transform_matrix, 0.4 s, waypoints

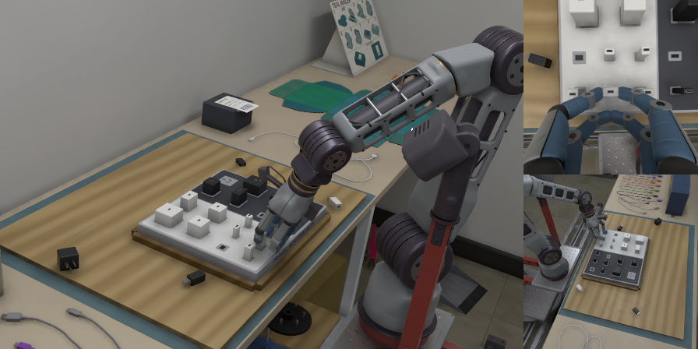R 571 171 73, 33 -2 -94, 0 -100 2, 16, tips 19 -16 145, 18 16 146, -18 5 142, -18 -5 142. Base. Camera 108 1214 789, 39 -81 -45, -87 -48 11
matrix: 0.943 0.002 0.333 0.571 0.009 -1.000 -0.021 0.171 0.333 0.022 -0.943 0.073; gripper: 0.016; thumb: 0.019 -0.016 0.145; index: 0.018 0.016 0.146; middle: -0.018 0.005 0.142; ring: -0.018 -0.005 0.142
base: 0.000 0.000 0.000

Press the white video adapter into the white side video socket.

matrix: 0.945 0.001 0.327 0.571 0.009 -1.000 -0.023 0.171 0.326 0.024 -0.945 0.071; gripper: 0.018; thumb: 0.019 -0.017 0.146; index: 0.018 0.017 0.146; middle: -0.018 0.006 0.142; ring: -0.018 -0.006 0.142
